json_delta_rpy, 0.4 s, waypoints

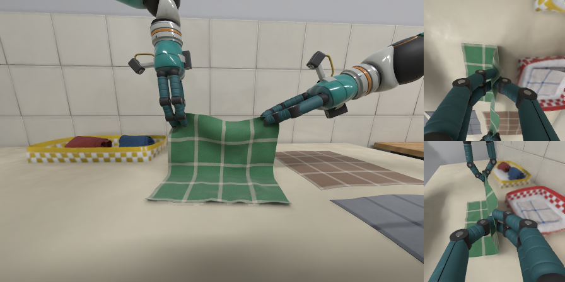R 491 -148 917, 22 88 -43, 97 -24 0, 0, tips 0 -5 145, 12 4 146, -12 4 146. L 507 52 916, -1 -10 -100, 100 -9 0, 0, tips 0 4 146, 12 -4 147, -12 -4 147. Base. Head -3 12. Camera 185 -5 935, 98 -5 -21, -5 -100 0

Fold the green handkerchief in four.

{"right": {"position": {"x": -0.5, "y": -0.1, "z": -12.0}, "rotation": {"roll": -0.1, "pitch": -2.6, "yaw": 0.1}, "thumb": {"thumb_x": 0.0, "thumb_y": 12.0, "thumb_z": -6.1}, "index": {"index_x": 0.0, "index_y": -9.0, "index_z": -4.0}, "middle": {"middle_x": 0.0, "middle_y": -8.5, "middle_z": -4.0}}, "left": {"position": {"x": -1.2, "y": 0.2, "z": -11.6}, "rotation": {"roll": -0.4, "pitch": -3.0, "yaw": 0.0}, "thumb": {"thumb_x": 0.0, "thumb_y": -14.5, "thumb_z": -7.4}, "index": {"index_x": 0.0, "index_y": 11.8, "index_z": -5.2}, "middle": {"middle_x": 0.0, "middle_y": 11.2, "middle_z": -5.4}}, "base": {"forward": -0.1, "left": -0.4, "turn_left": 0.0}, "head": {"pan": 0.1, "tilt": 0.2}}
